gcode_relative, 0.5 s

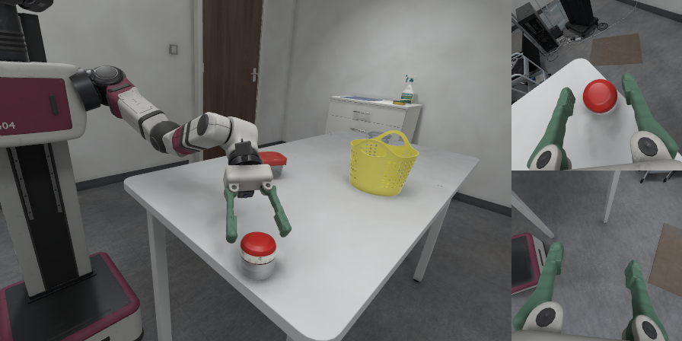R 550 -241 697, 26 63 -74, 85 -50 -13, 100. L 743 209 827, 72 -39 -57, -47 -88 0, 78. Camera 1004 -80 1082, -65 67 -36, 70 71 7

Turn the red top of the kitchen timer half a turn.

T1 G91 G1 X0.1 Y0.8 Z-0.1
T2 G91 G1 X-34.3 Y17.9 Z35.7 A0.1 B-0.1 C-0.2 S100.0
